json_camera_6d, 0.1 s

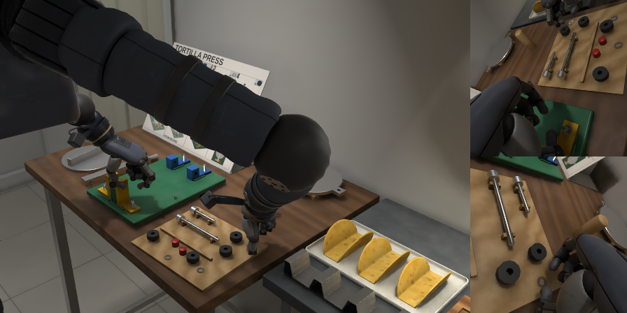R 34 192 1115, 0 89 45, -2 -45 89, 13, tips 17 27 106, 17 67 108, 6 43 74, -10 40 66, -21 39 59. L -241 77 1212, 0 89 46, -100 0 0, 13, tips 18 -27 106, 18 -67 107, 6 -43 74, -10 -40 66, -21 -39 59. Base. Camera 699, 0 -89 -46
{"right": {"position": [0.034, 0.192, 1.115], "rotation": [-1.000, 0.007, -0.024, -0.025, -0.451, 0.892], "gripper": 0.013, "thumb": [0.017, 0.027, 0.106], "index": [0.017, 0.067, 0.108], "middle": [0.006, 0.043, 0.074], "ring": [-0.010, 0.040, 0.066], "little": [-0.021, 0.039, 0.059]}, "left": {"position": [-0.241, 0.077, 1.212], "rotation": [0.003, 0.456, -0.890, -1.000, -0.002, -0.004], "gripper": 0.013, "thumb": [0.018, -0.027, 0.106], "index": [0.018, -0.067, 0.107], "middle": [0.006, -0.043, 0.074], "ring": [-0.010, -0.040, 0.066], "little": [-0.021, -0.039, 0.059]}, "base": [0.000, 0.000, 0.000]}

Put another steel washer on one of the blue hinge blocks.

{"right": {"position": [0.035, 0.206, 1.123], "rotation": [-1.000, 0.009, -0.024, -0.025, -0.453, 0.891], "gripper": 0.013, "thumb": [0.017, 0.027, 0.106], "index": [0.017, 0.067, 0.107], "middle": [0.006, 0.043, 0.075], "ring": [-0.010, 0.040, 0.066], "little": [-0.021, 0.039, 0.059]}, "left": {"position": [-0.241, 0.077, 1.212], "rotation": [0.003, 0.456, -0.890, -1.000, -0.002, -0.005], "gripper": 0.014, "thumb": [0.018, -0.027, 0.106], "index": [0.018, -0.067, 0.107], "middle": [0.006, -0.043, 0.074], "ring": [-0.010, -0.040, 0.065], "little": [-0.021, -0.040, 0.059]}, "base": [0.000, 0.000, 0.000]}
